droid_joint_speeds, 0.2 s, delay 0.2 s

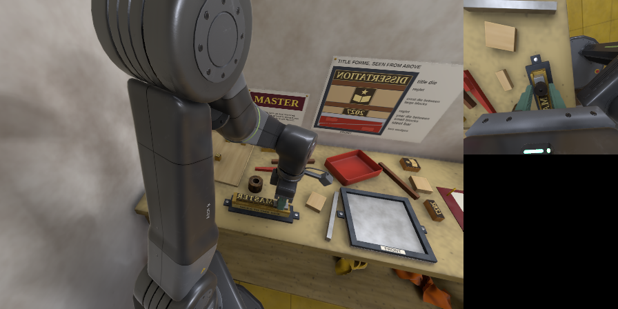R joints 63 20 109 0 51 75, 158 -345 69, 0 0 -100, -67 74 0, 33. Torso joints 378. Camera -97 -40 604, 65 -34 -68, -46 -89 0

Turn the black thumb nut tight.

[0.01, 0.00, 0.01, 0.01, -0.01, -2.23, 0.70, 0.000]
